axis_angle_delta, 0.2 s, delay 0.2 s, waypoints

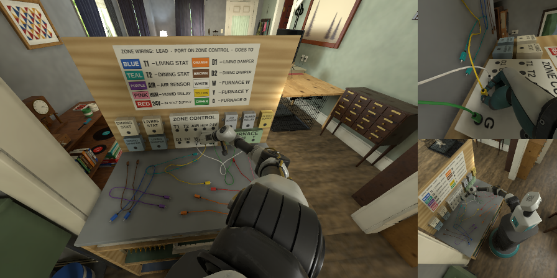R 452 -647 948, 44 -50 -74, 75 66 0, 1, tips 15 36 124, 16 59 126, 7 45 63, -10 43 56, -22 42 50. Base. Head -56 39. Camera 39 -78 1554, 43 -64 -63, -83 -56 0

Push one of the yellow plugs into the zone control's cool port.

position: 0.5 -0.8 0.2; rotation: -0.21 -0.33 0.92 0.3; gripper: 0.0; thumb: 0.1 1.7 -0.6; index: 0.3 -1.7 -0.6; middle: 0.0 -0.1 0.1; ring: 0.0 0.0 0.0; little: 0.1 -0.1 0.1
base: 0.0 0.0 0.0
head: 0.9 0.0
